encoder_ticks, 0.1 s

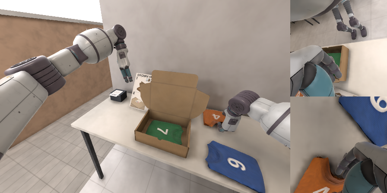R joints 104 49 -74 95 60 -76 -131, 890 -294 88, 88 -4 -47, -47 3 -88, 45, tips 21 25 153, 30 90 155, 5 92 154. L joints 128 37 -75 54 108 -111 -126, 873 339 306, 35 -3 -94, 79 55 27, 44, tips 21 -26 153, 30 -90 154, 6 -90 155. Torso joints 371. Base. Head 17 29. Camera 242 26 547, 84 25 -49, 29 -96 0
3229,2606,1205,3133,2735,1182,555,45,21,25,153,30,90,155,5,92,154,3499,2473,1191,2659,3280,784,610,44,21,-26,153,30,-90,154,6,-90,155,371,0,0,2048,2238,2380

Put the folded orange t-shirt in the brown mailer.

3241,2595,1210,3112,2743,1175,540,45,21,26,153,30,91,155,5,91,154,3499,2473,1191,2659,3280,784,610,44,21,-25,153,30,-90,154,6,-90,155,371,0,0,2048,2237,2380
